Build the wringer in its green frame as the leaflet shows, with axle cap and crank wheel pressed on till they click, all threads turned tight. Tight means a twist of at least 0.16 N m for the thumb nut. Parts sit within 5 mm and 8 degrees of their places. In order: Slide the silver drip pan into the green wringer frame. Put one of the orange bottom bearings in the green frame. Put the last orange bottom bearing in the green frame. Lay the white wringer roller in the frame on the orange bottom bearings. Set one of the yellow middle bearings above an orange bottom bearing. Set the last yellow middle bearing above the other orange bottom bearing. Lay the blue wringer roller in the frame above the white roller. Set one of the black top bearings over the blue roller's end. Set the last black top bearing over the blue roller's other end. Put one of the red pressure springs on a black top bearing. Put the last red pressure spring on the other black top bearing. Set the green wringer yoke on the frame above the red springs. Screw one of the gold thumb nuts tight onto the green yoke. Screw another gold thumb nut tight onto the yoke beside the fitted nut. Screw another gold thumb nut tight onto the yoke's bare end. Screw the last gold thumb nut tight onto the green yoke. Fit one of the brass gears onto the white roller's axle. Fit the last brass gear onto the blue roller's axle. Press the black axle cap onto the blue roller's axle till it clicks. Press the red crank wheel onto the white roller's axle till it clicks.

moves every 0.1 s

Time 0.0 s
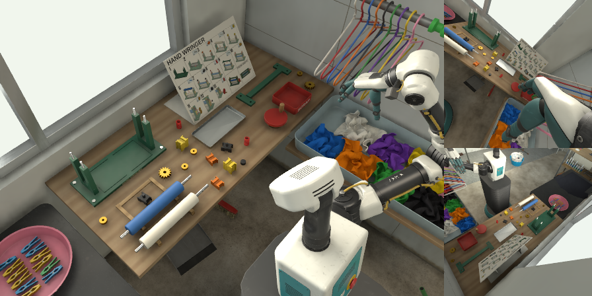C552 R605709455500600500425500566096t515488623i521606624m504606625r487607622l472604602e666725419

R499498499
B501504500
B503515500
B506529499
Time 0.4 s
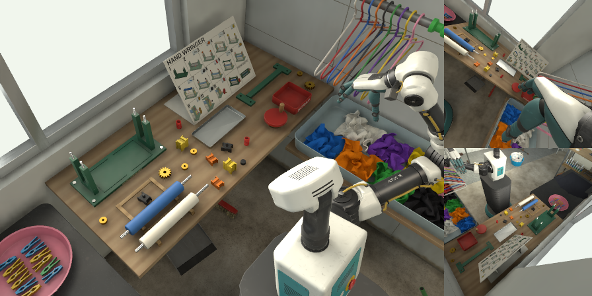C552 R603710453499600500425500566096t515488623i521606624m504606625r487607622l472604602e664725418

R493495495 B508542499
B510552499
B511558499
B512558498
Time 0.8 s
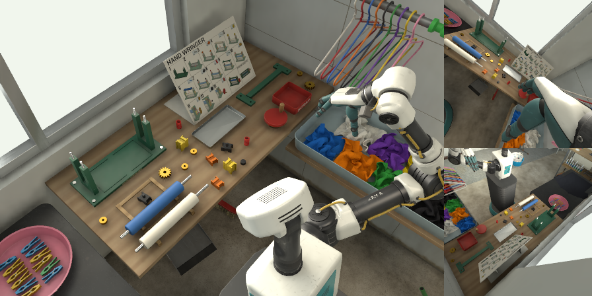C552 R583709437500600500425500566096t515488623i521606624m504606625r487607622l472604602e647723402

B511553499
B509545499
B507534499
B504522499
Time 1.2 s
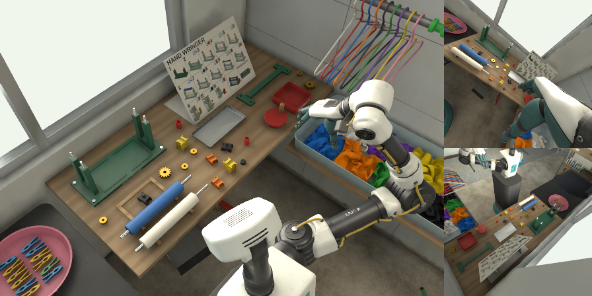C552 R569708426500600500425500566096t515488623i521606624m504606625r487607622l472604602e631725393

hold
hold
hold
hold
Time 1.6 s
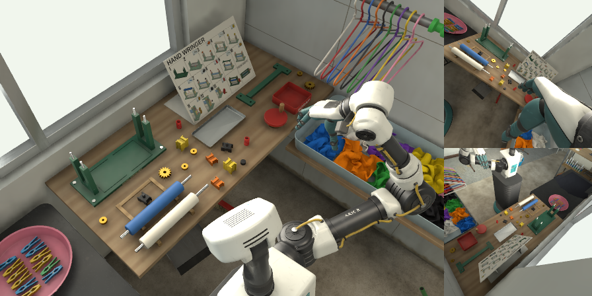C552 R570709427499600500425500566096t515488623i521606624m504606625r487607622l472604602e629725391

hold
hold
hold
hold
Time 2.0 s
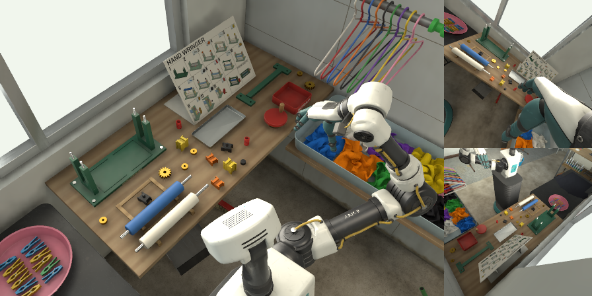C552 R569709426500600500425500566096t515488623i521606624m504606625r487607622l472604602e630724390

hold
R498498500
R494498504500499500500
R488498512501498501500
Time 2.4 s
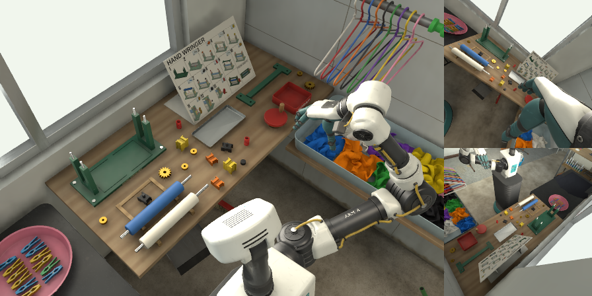C552 R568709427499600500425500566096t515488623i521606624m504606625r487607622l472604602e629724391

R482498521501496502500
R476500530501494502500
R470503537501493503500
R464507543501493504500
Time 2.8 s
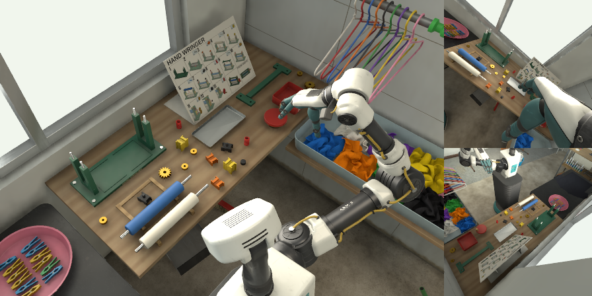C552 R558710441495600501419496559096t515488623i521606624m504606625r487607622l472604602e625724400

R459513549501493505500
R455519552501493505500
R452527554501493506500
R452534554501494506500e468533544
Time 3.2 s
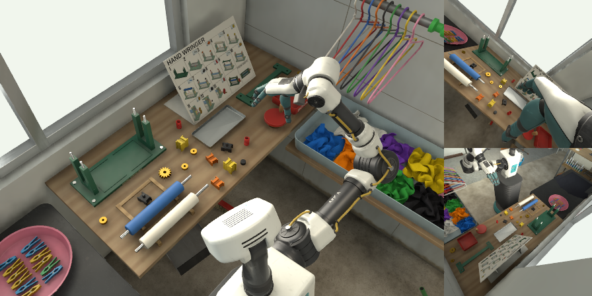C552 R539720462488599500414490551096t515488623i521606624m504606625r487607622l472604602e615730417

R452542552500495506500
R455549549500496506500
R459553543500497505500
R463556537500499504500
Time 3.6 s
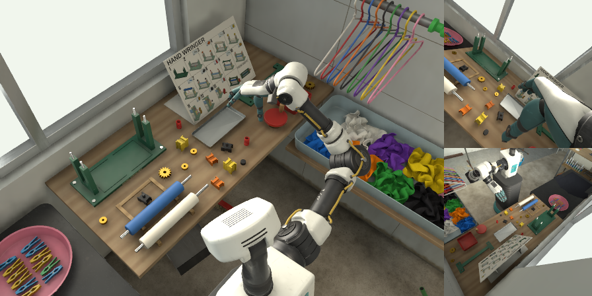C552 R522742482481598498413484546096t515488623i521606624m504606625r487607622l472604602e603745430

R468557531499500504500
R474556525499500503500
R480550518500500502500
R485541512
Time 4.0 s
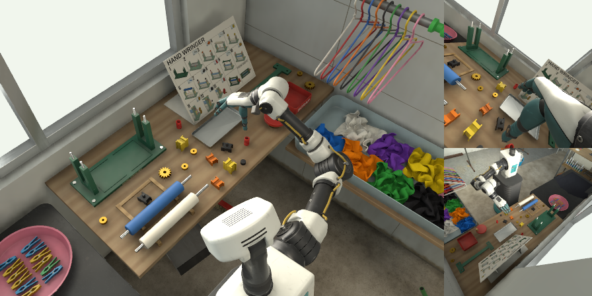C552 R511765492477597496413482546096t515488623i521606624m504606625r487607622l472604602e594760434

R490530507
R494518503500501501500
R497507501
R500500499500500500500
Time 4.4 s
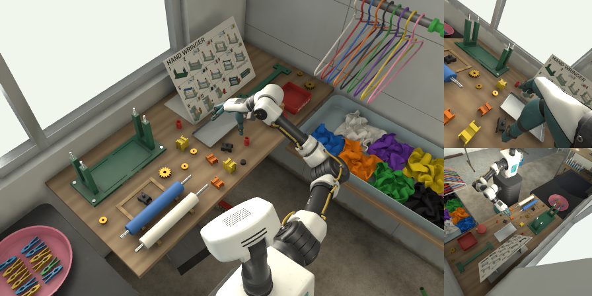C552 R509772493476597496414481547096t515488623i521606624m504606625r487607622l472604602e592765434

R500498498
hold
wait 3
R500497498
R500496497
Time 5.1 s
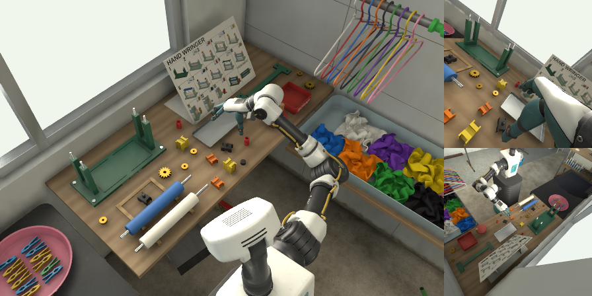C552 R509772493477597496414482547096t515488623i521606624m504606625r487607622l472604602e592766434

hold
hold
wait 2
Ri501500500r500495501
Rm501500500r500472499l501485506
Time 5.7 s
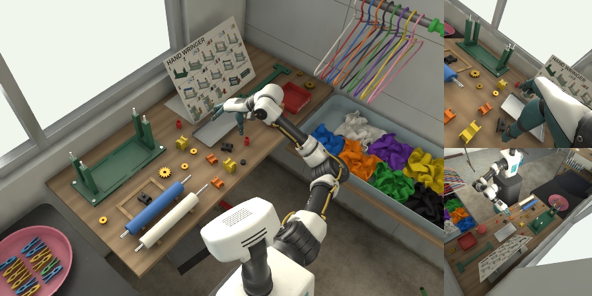C552 R509771493477597496414482547096t515488623i522606624m504606625r487603622l472604603e592765434

Ri502500500m502500500r501440477l505454502
Rr502442452l507437477
Rr505468448l506454454
Rr502494469l504483458
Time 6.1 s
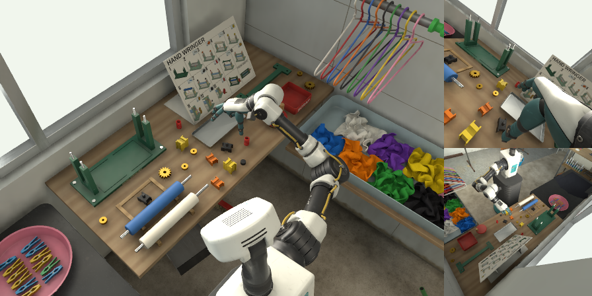C552 R509771493477597496414481547096t515488623i523606624m506606625r490540572l478537572e592765434

Rr500500489l501500481
Rl500502495
R500501502501501500500t500509501i500488501m500491500r500500499l501501497
R498510511504503501500t500512501i500485501m500488500
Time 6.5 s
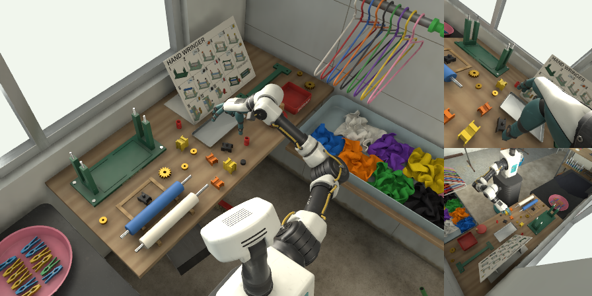C552 R509772494477597497414481547092t515493624i523598626m506601625r490540567l479539560e592766434

R497523521506507503500t500514501i501487500m500488500
R496535531509510505500t500512500i501489500m500488500
R498542537511512506500t500513500i500488500m500488500
R501545538513512506500t500512500i500488500m500488500
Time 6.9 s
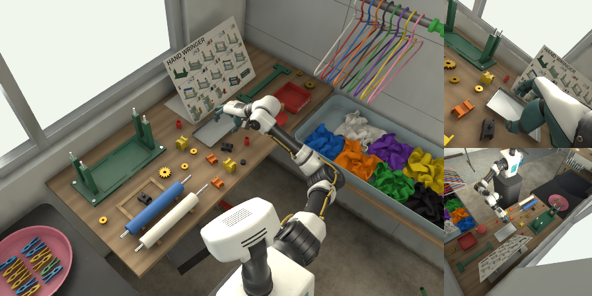C552 R507787508471595513423469556059t515509624i524581625m506585625r490540566l479539559e591774432

R506543534512512505500t500512500i500488500m500488500
R510535526510509504500t500510500i500488500m500488500
R510524517507506502500t500509500i500493500m501488500
R506511507504504501500t500509500i500494500m501495500
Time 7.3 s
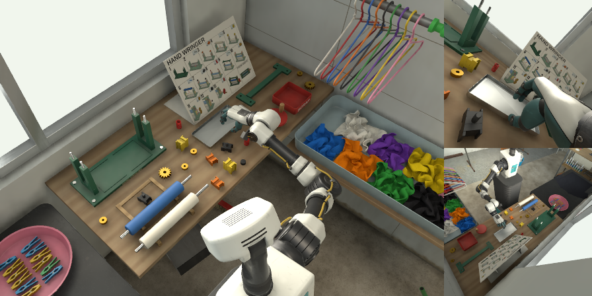C552 R511801519468591527431458560033t515522625i524569625m506570625r490540566l479539559e589783428

R502503501t500503500m500495500
Rt500504500m500497500
Rt500505499i499496499m500496499r500500499
Rt500502500i499500500m500499500
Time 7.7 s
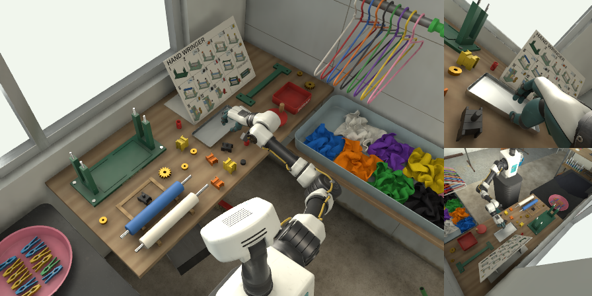C552 R511801519468591528432458560023t515528624i523565625m507566625r490540566l479539559e589784428

Ri500501500
hold
hold
R501509497
R502519496501499500500
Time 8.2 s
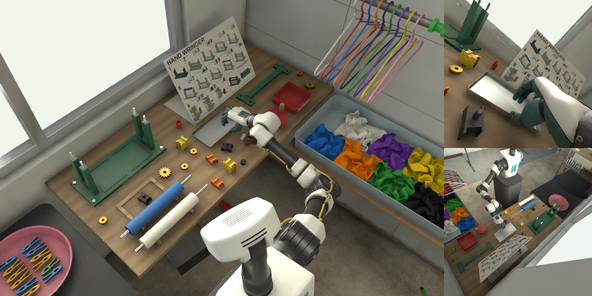C552 R511804519468591528432458560025t515527624i524566625m506567625r490540566l479539559e589785428

R502523497
R501515498
R500508498
Rt500499500
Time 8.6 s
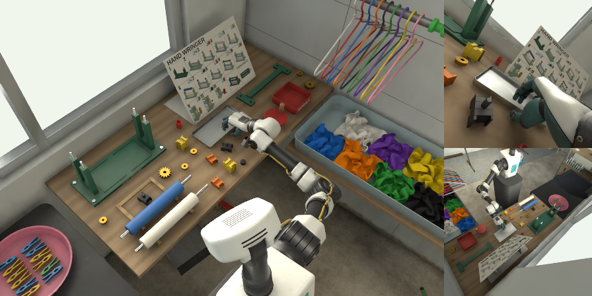C552 R511809519468590529432457559022t515530624i524566625m506567625r490540566l479539559e590787426

hold
Rt500497501
Rt500496501
Rt500495501
hold
Rt501493502
hold
Rt501492502
hold
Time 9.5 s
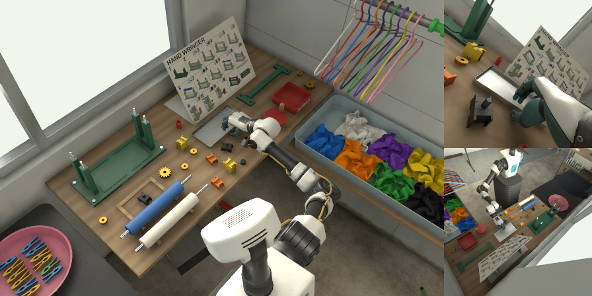C552 R511809519468590529432457559022t515530624i524566625m506567625r490540566l479539559e589787426

R500498499t501491502
R500489499
R500480498t500491501
R500474498t500498500
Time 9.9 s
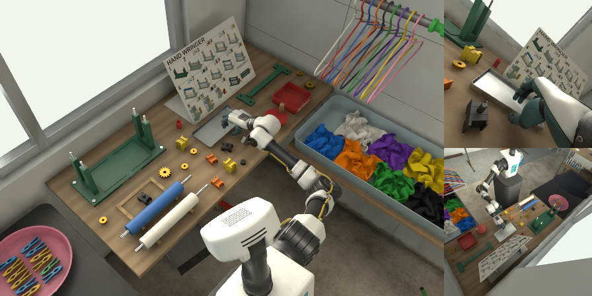C552 R511805519468591528432458559030t515522626i524566625m506567625r490540566l479539559e590785427

R500478498t499504499
R500488498t500505499
Rt500504499
hold
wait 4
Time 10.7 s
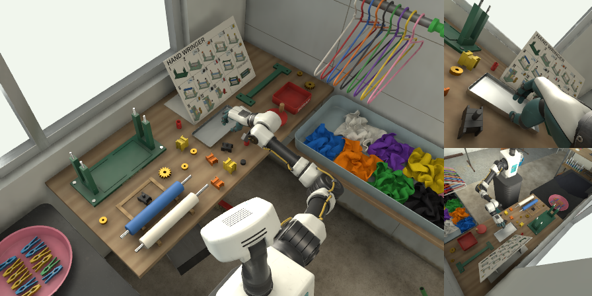C552 R511801519468590528432457559025t515527624i524566625m506567625r490540566l479539559e591783428

R501509499500501500500
R501520499
R501524498
R500517498
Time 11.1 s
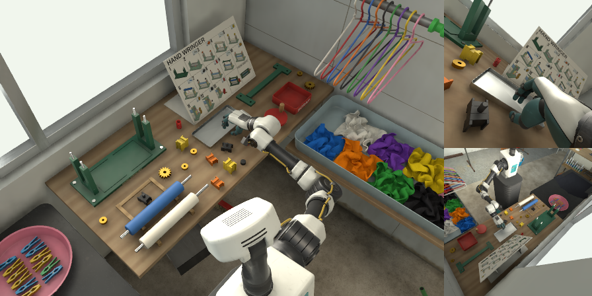C552 R512808519468591528432458560025t515527624i524566625m506567625r490540566l479539559e590786426

R500508498
hold
R500503499
hold
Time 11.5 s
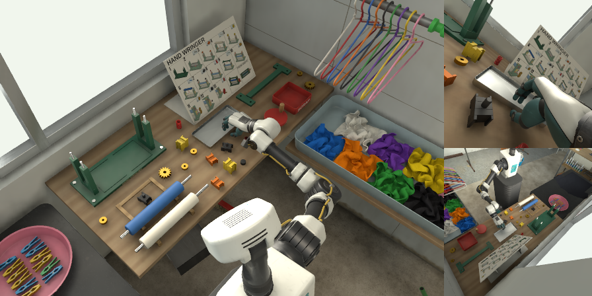C552 R512809519468590529432457560022t515530624i524566625m506567625r490540566l479539559e589787426

Rt500496501
hold
Rt499495502
hold
Rt499494502
hold
Rt500493501
R500498499t500492501
R500489499
R500480499
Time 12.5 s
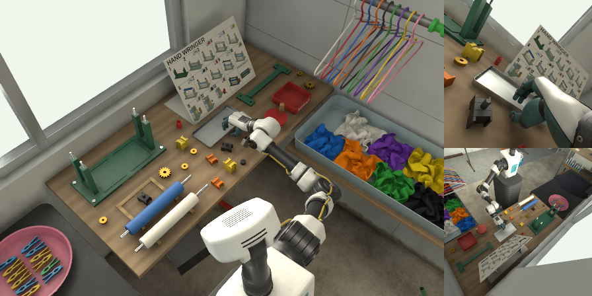C552 R512808519469591528432458560027t515525625i524566625m506567625r490540566l479539559e590787426

R500474498t500499500
R500478498t500503499
R500488498t500504499
hold
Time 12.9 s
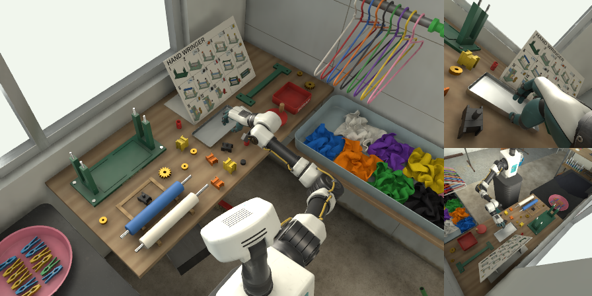C552 R512801519469591528432458560027t515525625i524566625m506567625r490540566l479539559e591783428

Rt500502500
hold
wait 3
R500509498
R500520498
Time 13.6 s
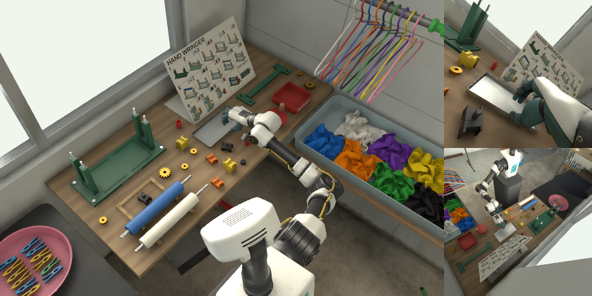C552 R511802519468590529432457560025t515527625i524566625m506567625r490540566l479539559e591783427

R500524499
R500517499
R500508498500500501500
hold
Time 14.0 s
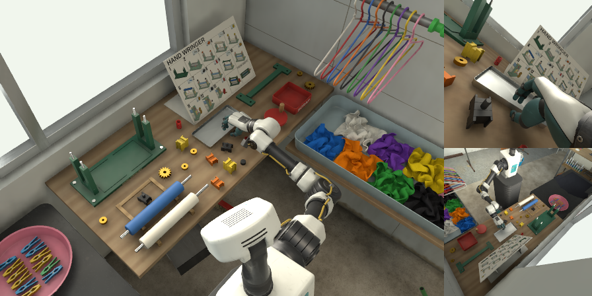C552 R511809519468590529432457560022t515530624i524566625m506567625r490540566l479539559e590787426

hold
Rt500496501
R500502499t500495501
Rt500494501
hold
Rt501493501
hold
Rt501492502
Rt500492502
R500497499t500491502
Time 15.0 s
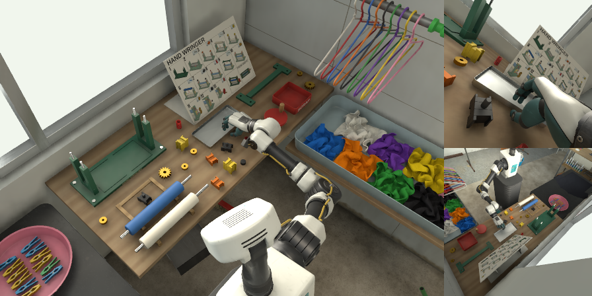C552 R512809519468590528432457560022t515530624i524566625m506567625r490540566l479539559e590787426

R500489499
R500480498t500491501
R500474498t500498500
R500478498t500504499
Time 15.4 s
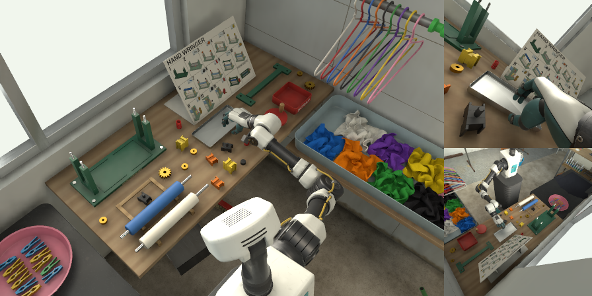C552 R511802519468590528433457560030t515522625i524566625m506567625r490540566l479539559e591784427

R500487498t500506499
hold
hold
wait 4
R500506498500500499500
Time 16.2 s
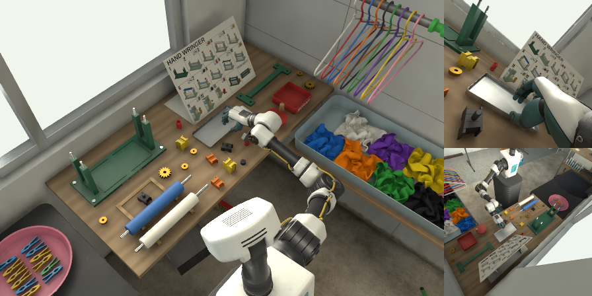C552 R511801519468590528433457560025t515527624i524566625m506567625r490540566l479539559e591782428

R500513498
R500518499
R500517499
R500513498
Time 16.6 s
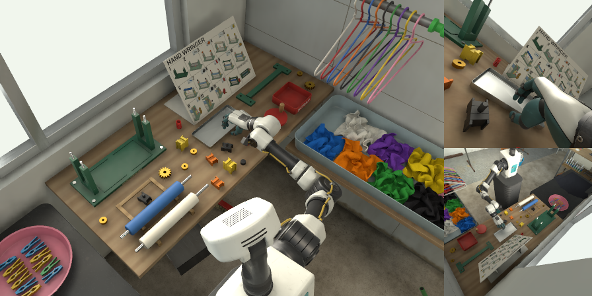C552 R511808519468591528432458560025t515527624i524566625m506567625r490540566l479539559e590786426

R500509498
hold
hold
Rt500497501
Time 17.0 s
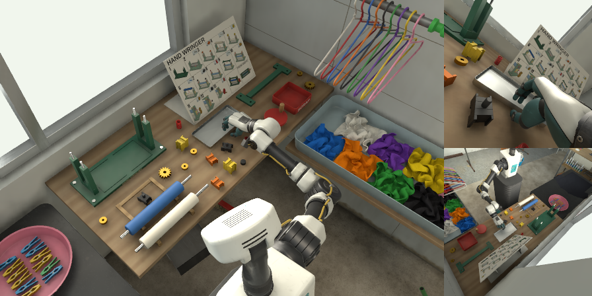C552 R512809519468591528432458560022t515530623i524566625m506567625r490540566l479539559e589787426

Rt500496501
hold
Rt500495502
Rt500494502
Rt500493502
hold
Rt500492501
hold
R500499499t500491501
R500490499
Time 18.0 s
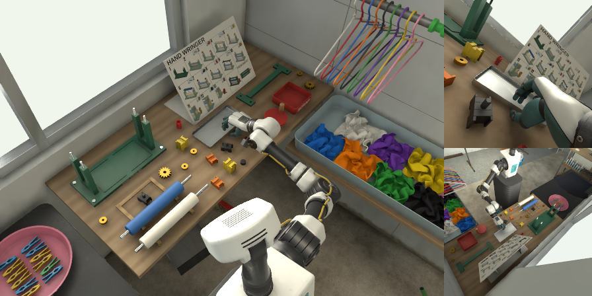C552 R511809519469591528432458560024t515528624i524566625m506567625r490540566l479539559e589787426

R500480498
R500474498t499496501
R500478497t500503500
R500488498t500505499
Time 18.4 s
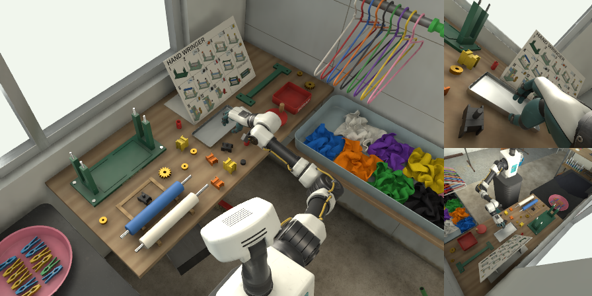C552 R511801519469591528432458560029t515523625i524566625m506567625r490540566l479539559e591783428

Rt500505499
R500498499
hold
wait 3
R500509498t500504499i500498499m500498499
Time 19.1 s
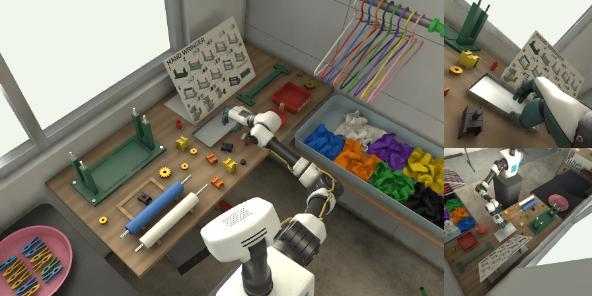C552 R511801519468591528432458560025t515527624i524566625m506567625r490540566l479539559e591783428

R500520498t502517495i499492498m500492497r500500498l500500499
R500523499t501505499i500498500m500497499r499500500l500499500
R500517499t502516495i499492498m499492497r500500499l500500499
R500508498t499498501i500501500m500500501r500500501l500500501
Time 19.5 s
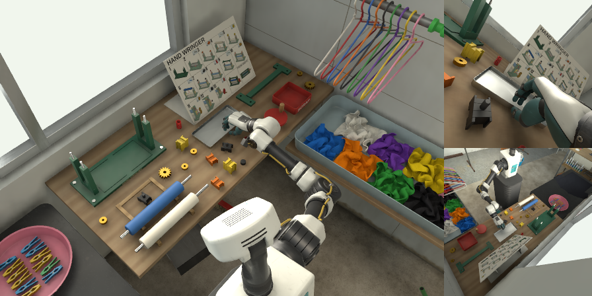C552 R511810519468591528432458560008t516538622i523561624m506561623r490540565l479539559e589787426

Rt501512496i499494498m500493498r500501498l500500498
Rt501512495i499494498m500493497r500500497l501500497
Rt499490503i501503502m500504502r500500501l500500501
Rt498485505i501506503m500506503r500500502l500500502
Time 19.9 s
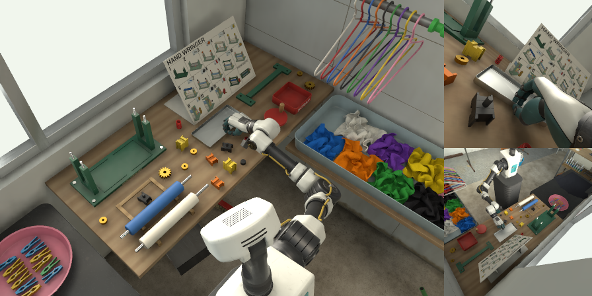C552 R511811519468591528432458560001t516542621i523558624m506558623r490540563l479539557e589788426

Rt498483505i502506503m500507503r500500502
Rt499491503i501502501m500502501r500500501l500500501
Rt500492502
Rt500492501i499499499m500499499
Rt500491501
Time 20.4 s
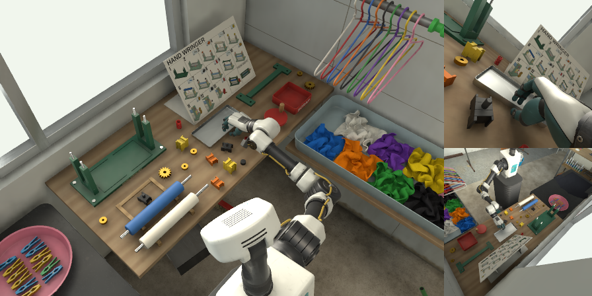C552 R511810519468590528432457560015t515534624i524563626m506563625r490540566l478539560e589788426

hold
Rt500500501i500495500m500495500
Rt500502501m500496500
Ri500495500m500495500
Rt500503500i500494500m500495500
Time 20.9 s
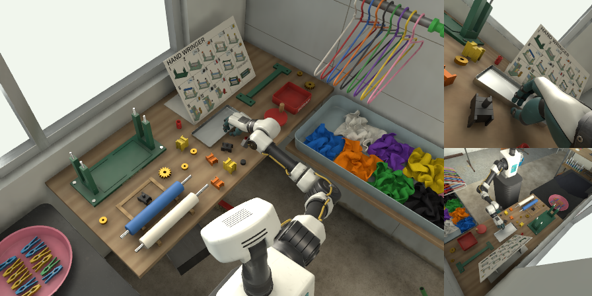C552 R512810519468591528432458560008t516536624i524558626m506559625r490540566l478539560e589788426

Rt499504500i500494500
Ri500494499m500495500
Rt500498500i500498499m500495500
Rt500506498i499495498m500497498
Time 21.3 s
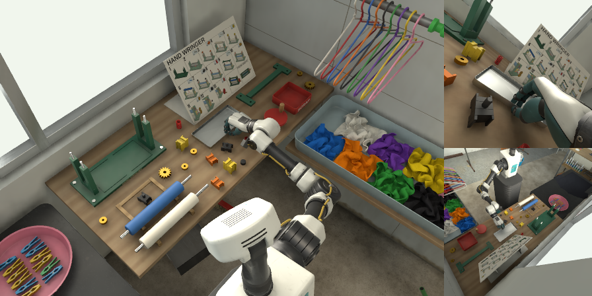C552 R511810519468591528432458560001t515538624i524554626m506554626r490540566l478539560e589788426

Rt502522491i497488495m499491494r500500498l500500498
Rt505535482i495481492m498485490r500500497l501500497
R500492499t506537478i495479490m498482489r500500497
R500479499t505536479r500500497l501501497
